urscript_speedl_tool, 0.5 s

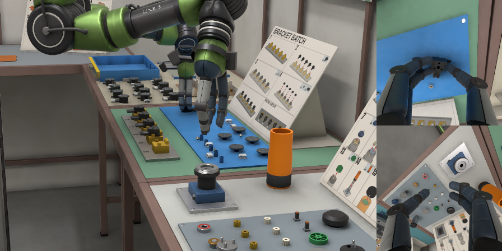R 45 318 1119, 0 100 0, 32 0 95, 38, tips 0 -28 145, 12 27 147, -12 27 147. L 3 481 1894, 0 100 0, 9 0 100, 23, tips 0 21 145, 12 -22 147, -12 -18 146. Base. Camera 1311, 0 28 96, 100 -2 0

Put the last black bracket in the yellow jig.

speedl(in_tool([0.000, 0.000, 0.000, 0.00, 0.00, 0.00]), a=5) # right
rq_move(177) # right
set_thumb([0.000, 0.000, 0.000]) # right
set_index([0.000, 0.000, 0.000]) # right
set_middle([0.000, 0.000, 0.000]) # right
speedl(in_tool([0.004, -0.042, -0.092, -0.14, -0.33, -0.35]), a=5) # left
rq_move(239) # left
set_thumb([0.000, 0.000, 0.000]) # left
set_index([0.000, 0.003, -0.001]) # left
set_middle([0.000, 0.002, -0.002]) # left
set_base([0.000, 0.000, 0.000])
